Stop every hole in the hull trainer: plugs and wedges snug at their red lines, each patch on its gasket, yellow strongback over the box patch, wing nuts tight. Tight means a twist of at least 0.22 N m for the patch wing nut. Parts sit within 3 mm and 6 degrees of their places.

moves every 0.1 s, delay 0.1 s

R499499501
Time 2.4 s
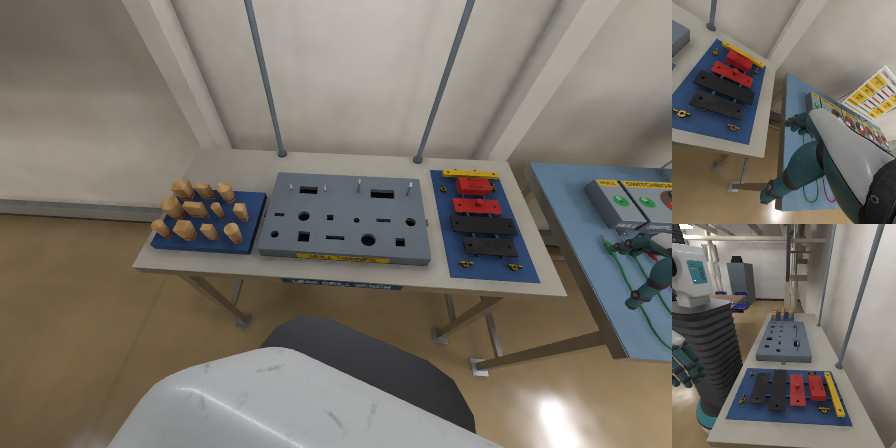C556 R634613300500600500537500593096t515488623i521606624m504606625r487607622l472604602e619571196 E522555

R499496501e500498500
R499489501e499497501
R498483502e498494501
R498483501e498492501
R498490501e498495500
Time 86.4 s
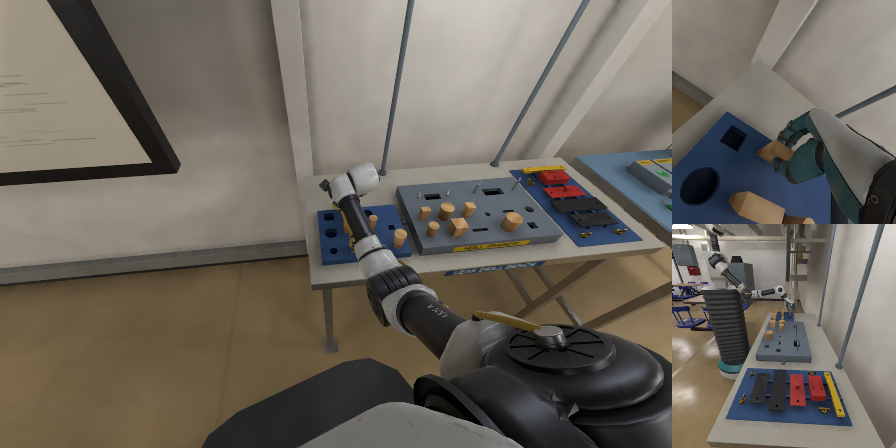C549 R509656408500600500487500599013t515531624i523560626m506560625r490540562l479540556e527616306 E477549

R500463499r500500497l500500498
R501450499
R510447498r500501497l500501498
R527453498
R544467498500501500500
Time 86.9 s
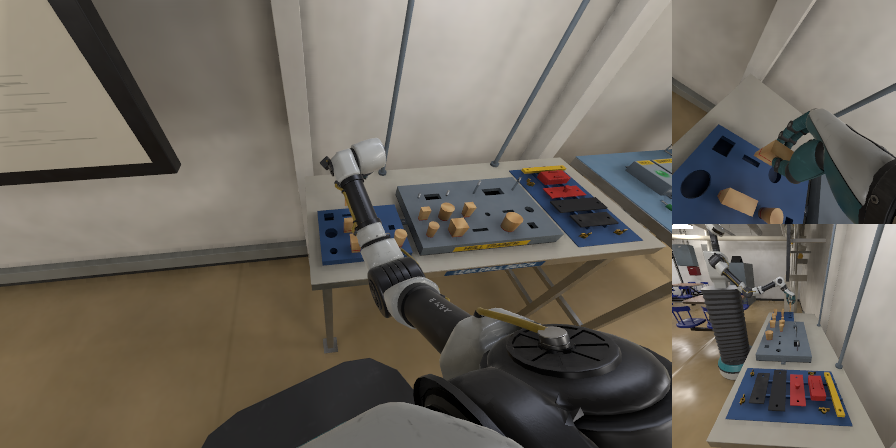C549 R514634408500600501487499599013t515531624i523560625m507560625r491541558l479540553e531613310 E477549

R555482498500502500500r499501498l500501498
R560492497499503500500
R561496497499503500500
R561497497500504500500
R560498496500504500500
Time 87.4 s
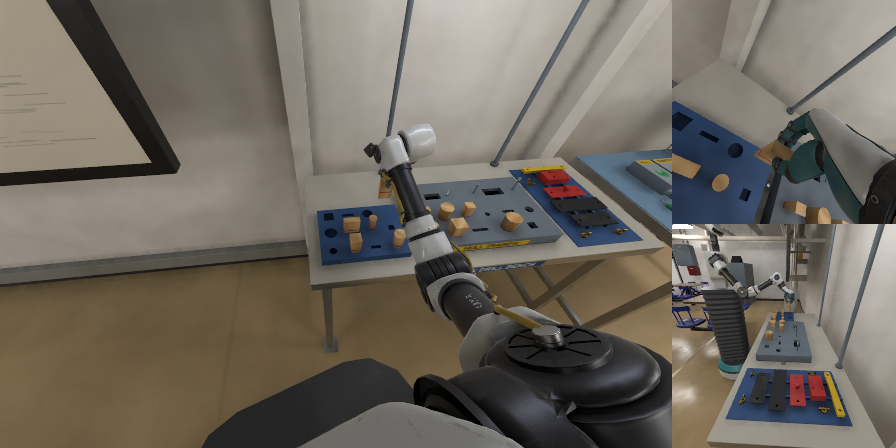C549 R544629408500600500492500600013t515531624i523560625m507560625r490542556l478541551e556611310 E477549

R560498497500504500500
R561498497500504500500
R560498497501504500500
R561498497501503500500
R558498497500502500500
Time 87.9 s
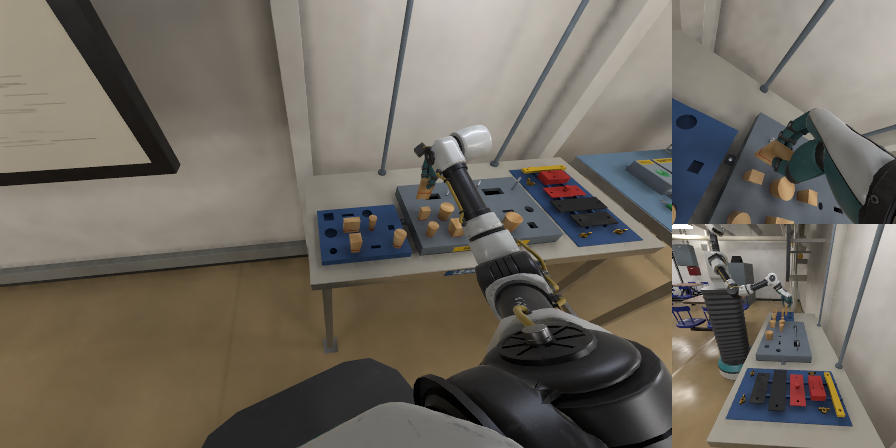C549 R576630407499600500499500600013t515531624i523560625m507560625r490542556l478541551e581602305 E477549

R554497497500502500500
R544497497500502500500
R533498497
R520498498
R508498499
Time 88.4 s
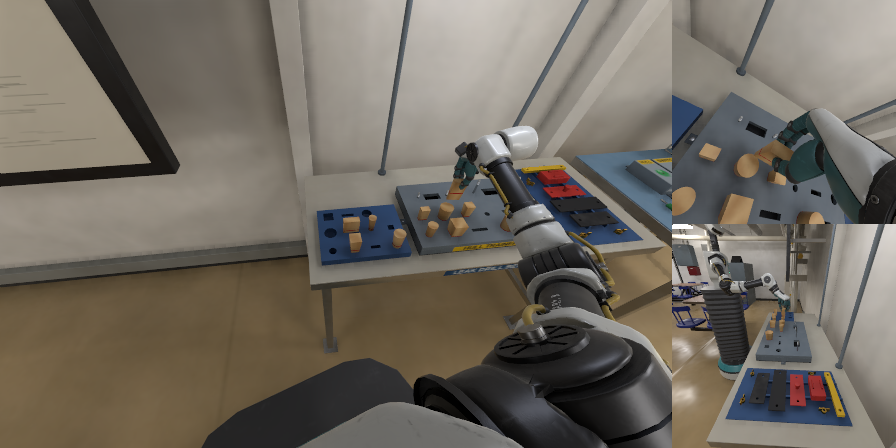C549 R596630406499600500501500600013t515531624i523560625m507560625r490542556l478541551e591594303 E477549

hold
hold
hold
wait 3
R498498498
hold
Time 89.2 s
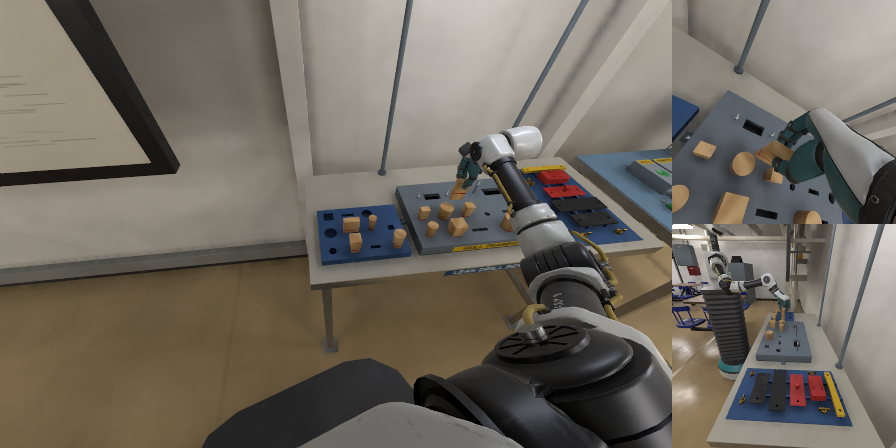C549 R597630407499600500501500600013t515531624i523560625m507560625r490542556l478541551e591594303 E477549

hold
hold
B499499500
B498497501
B495493503
B492489504
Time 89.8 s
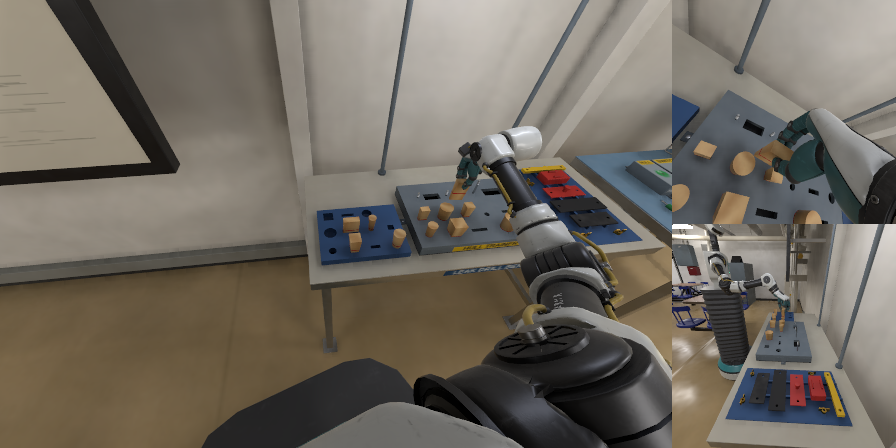C549 R597629406499600500501500600013t515531624i523560625m507560625r490542556l478541551e592594302 E477549

B490485504
B488481505
B485478507
B483475508
B482473509
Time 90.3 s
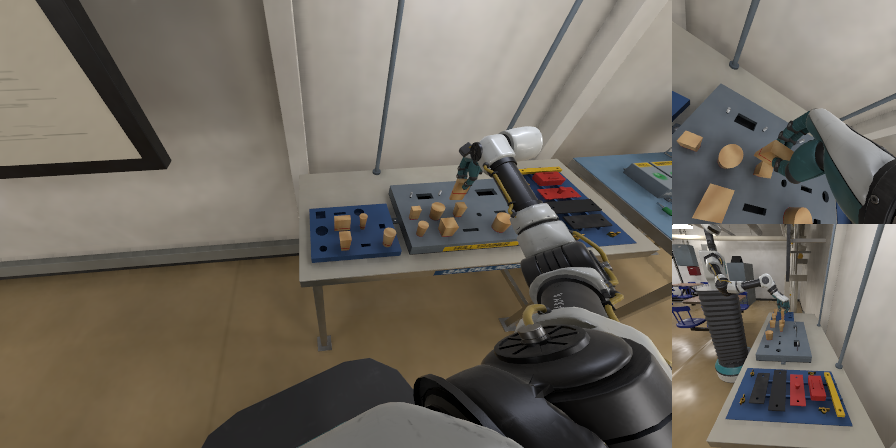C549 R597630406499600500501500600013t515531624i523560625m507560625r490542556l478541551e591593302 E477549

B481471510
B479469510
B478468510
B477466510
B477466511
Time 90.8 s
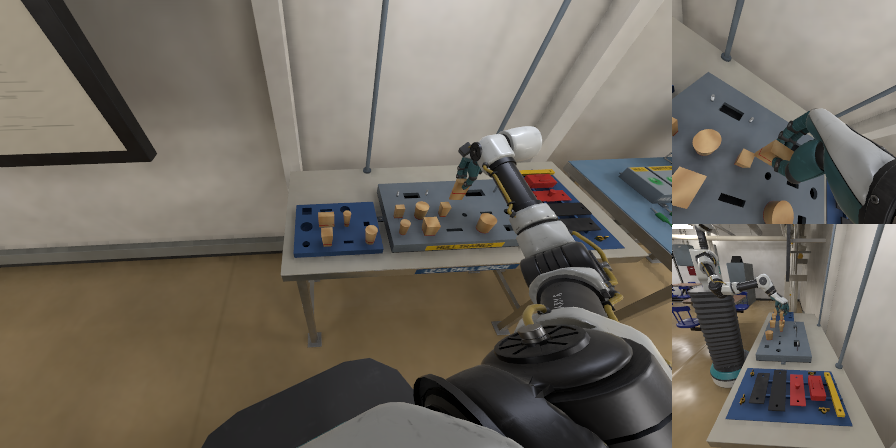C549 R597630407499600500501500600013t515531624i523560625m507560625r490542556l478541551e591594303 E477549

B477465511
R499498499 B477466511
B478467510
B479468510
B480469510
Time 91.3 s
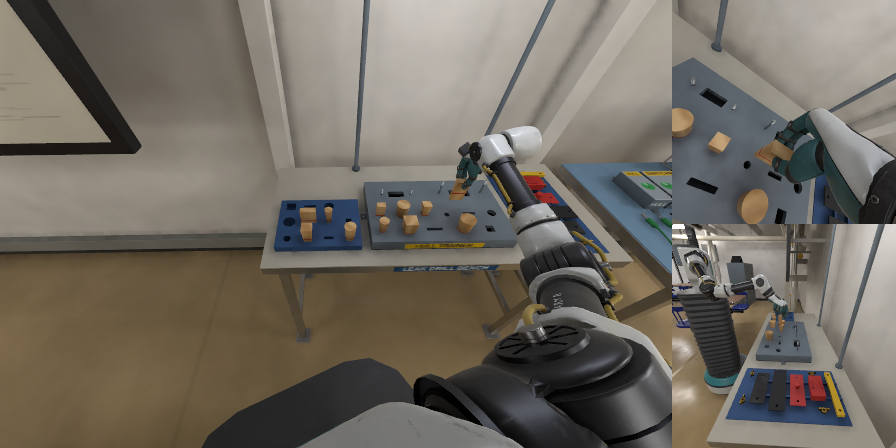C549 R597630407499600500501500600013t515531624i523560625m507560625r490542556l478541551e590594303 E477549

B481472509
B482475508
Rt501516495r500501500 B484477507
B487480507
B489483506
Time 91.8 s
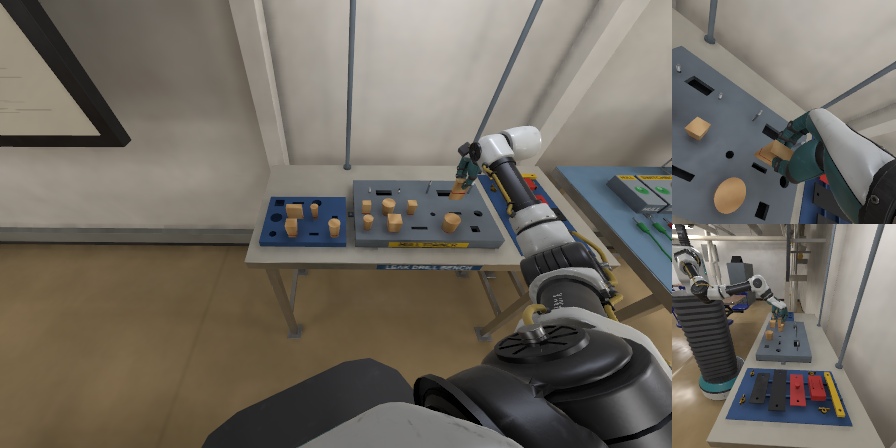C549 R596629407499600500501500600013t515531624i523560625m507560625r490542556l478541551e590594303 E477549

B491487504
B494491503
B496495502
hold
hold
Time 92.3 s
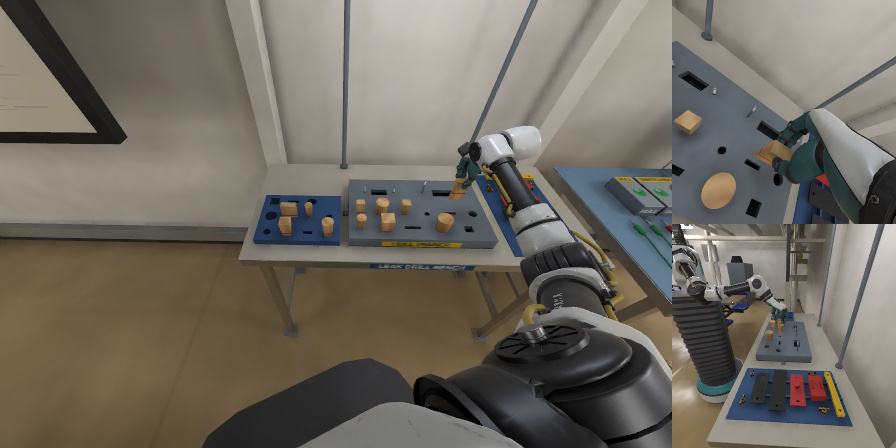C549 R596630406499600500501500600013t515531624i523560625m507560625r490543556l478541551e590594303 E477549

hold
hold
hold
hold
hold
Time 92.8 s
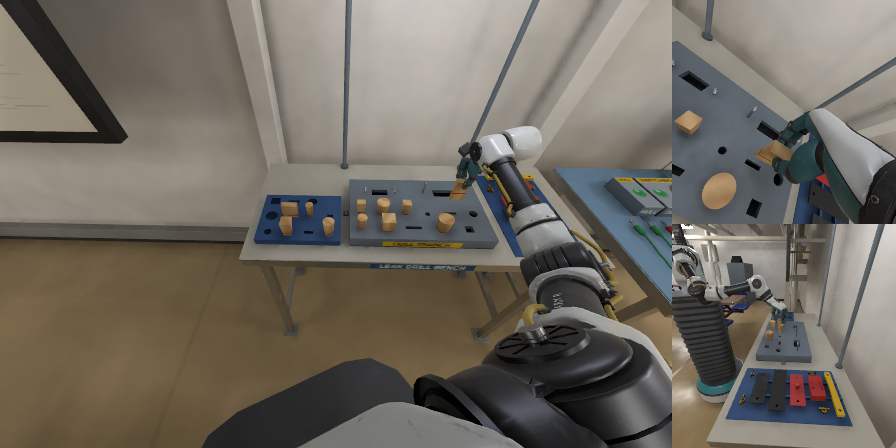C549 R597630407499600500501500600013t515531624i523560625m507560625r490543556l478541551e591594303 E477549

hold
R501513499499500500500
R503528500498500500500
R503533500498500501500
R502527500
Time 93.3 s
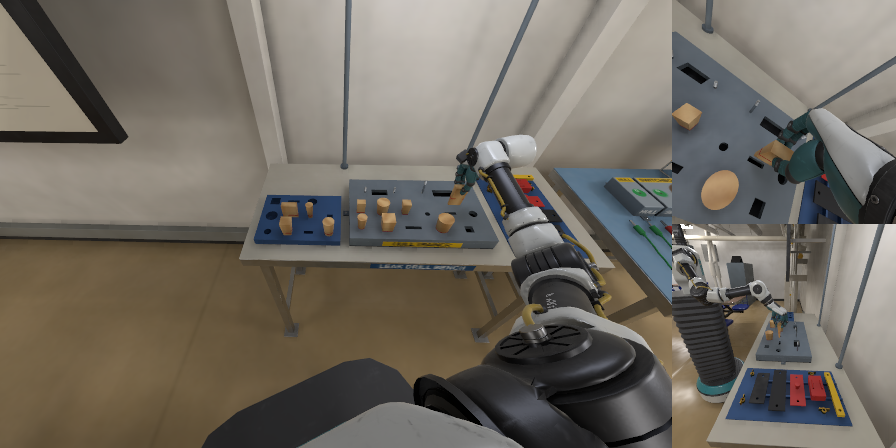C549 R598639407498600498501502600013t515531624i523560625m507560625r490543556l478541551e587596304 E477549

R500515499499500500500
R499504498
hold
hold
hold
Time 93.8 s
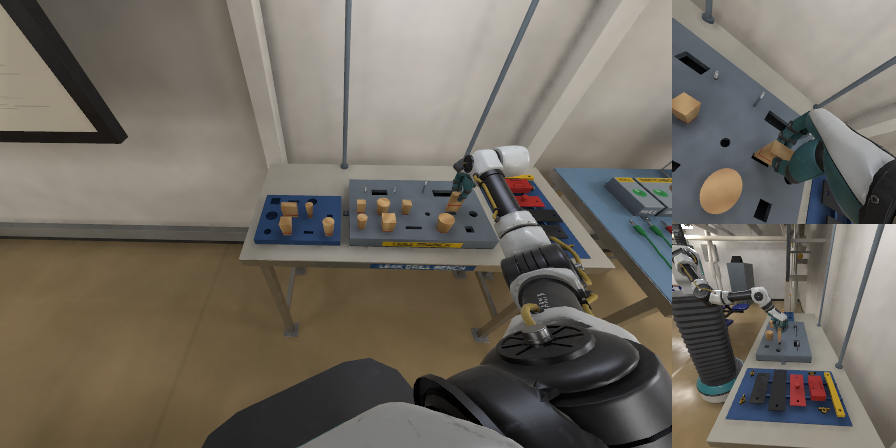C549 R598643407498600497501503600013t515531624i523560625m507560625r490543556l478541551e585598305 E477549

hold
R500498499
hold
hold
R499497498
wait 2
R500503498t502522492i499488496m499489495
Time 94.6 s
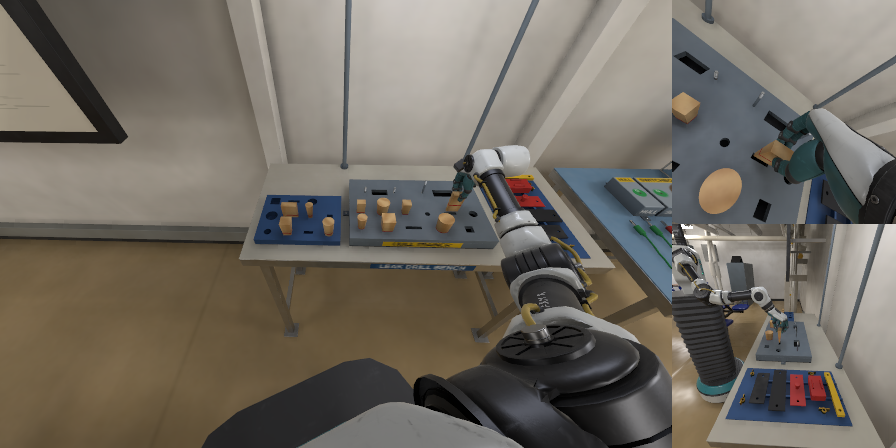C549 R598643407498600497501503600013t515531624i523560625m507560625r490543556l478541551e585598305 E477549

R500508498t502523492
R499511498m499488495
R499509499
R499505499
hold
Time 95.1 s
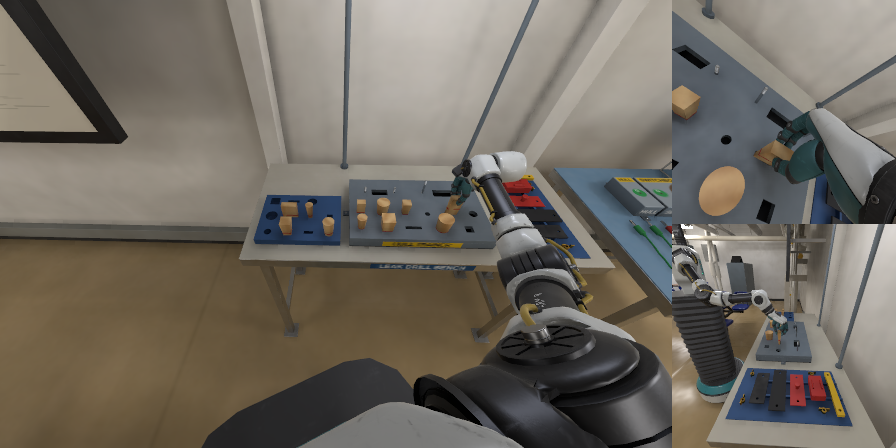C549 R599648407498600497501503600013t515531624i525559625m506559625r490543556l478541551e583599305 E477549

R499498498
hold
hold
R499509498
R499519498
R498517498
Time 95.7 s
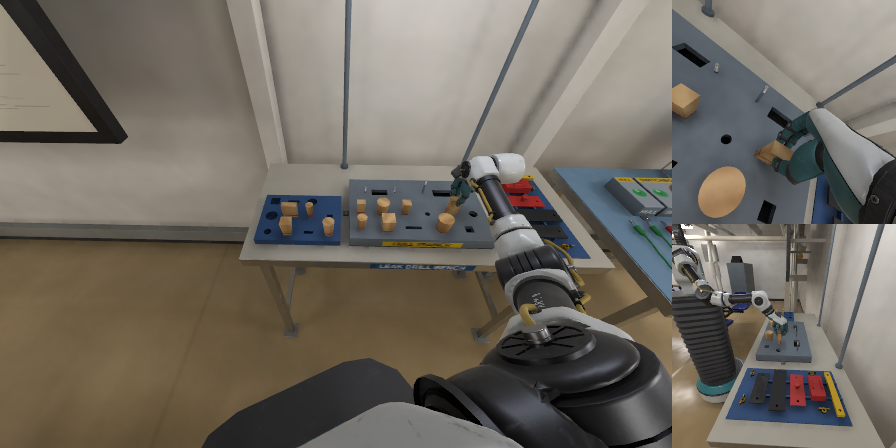C549 R599651407498600497501503600013t515531624i525559625m506559625r490543556l478541551e582600306 E477549

R499505499
hold
hold
R499496498
R499495498
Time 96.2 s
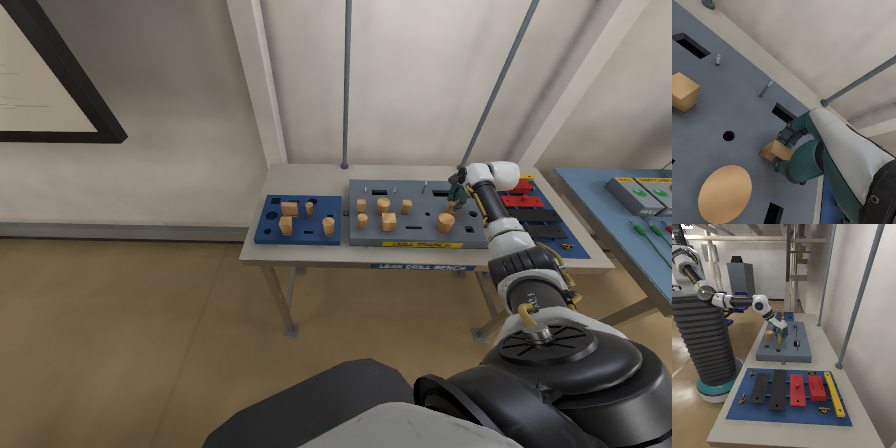C549 R599654407498600497501503600013t515531624i525559626m506559625r490543556l478541551e581600306 E477549

Rt503523491i497488495
R499495498
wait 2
R499496498t501512497i499494498m500494498
R499498498t500500501i501500500m500499500
Rt500498500i500502500m500502500
Rt500497500i500504500m500504500
